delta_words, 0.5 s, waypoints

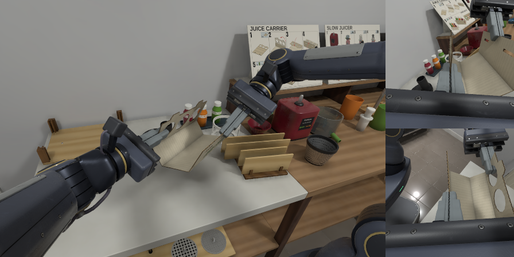R 92 281 411, -63 55 -55, -77 -34 54, 1. L -58 285 397, 54 11 83, 76 35 -54, 1. Base. Camera 569, 3 56 83, 100 -5 0

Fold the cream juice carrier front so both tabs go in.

R left 16 up 7 away 15 tipnear 8 tipright 10 close 1 L right 10 down 4 near 1 tipaway 11 cw 4 tipleft 20 close 1 B500500500
